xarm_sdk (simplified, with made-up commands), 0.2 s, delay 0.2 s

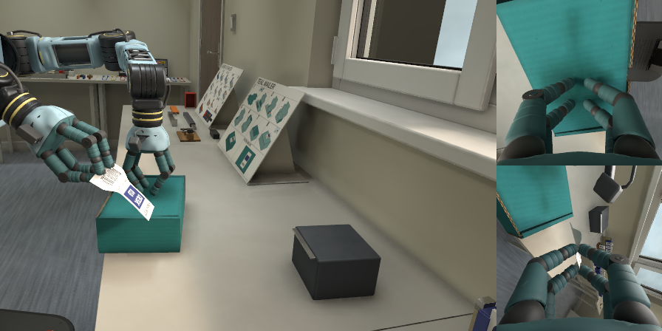R 477 -171 178, 82 1 -58, 58 0 82, 0, tips 19 -9 129, 19 5 129, -19 6 129, -19 -9 130. L 502 -5 87, 0 0 -100, -100 -1 0, 12, tips 19 14 131, 19 -14 131, -19 -14 130, -19 14 131. Base. Camera 760 -758 397, -6 95 -31, 100 8 6
right.set_servo_cartesian([477.2, -170.8, 178.2, 125.1, -0.1, 90.4])
right.set_gripper_position(0)
right.move_thumb(18.7, -9.1, 129.1)
right.move_index(18.6, 5.1, 128.9)
right.move_middle(-18.6, 6.0, 129.3)
right.move_ring(-18.6, -9.5, 130.5)
left.set_servo_cartesian([502.0, -4.7, 86.5, 180.0, -0.1, -89.4])
left.set_gripper_position(93)
left.move_thumb(18.8, 14.3, 130.7)
left.move_index(18.6, -14.2, 130.5)
left.move_middle(-18.6, -13.7, 130.3)
left.move_ring(-18.6, 14.4, 131.2)
base.move(0.0, 0.0, 0.0)

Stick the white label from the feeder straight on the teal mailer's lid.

right.set_servo_cartesian([477.3, -170.6, 177.9, 125.2, -0.1, 90.4])
right.move_thumb(18.7, -5.2, 128.4)
right.move_index(18.6, 0.5, 127.0)
right.move_middle(-18.6, 0.4, 127.4)
right.move_ring(-17.6, -5.6, 129.5)
left.set_servo_cartesian([530.4, 13.5, 84.1, 179.8, 0.0, -90.3])
left.set_gripper_position(98)
left.move_index(18.6, -15.2, 131.5)
left.move_middle(-18.6, -14.9, 130.8)
left.move_ring(-18.6, 14.2, 131.1)
base.move(-0.3, 0.0, 0.0)
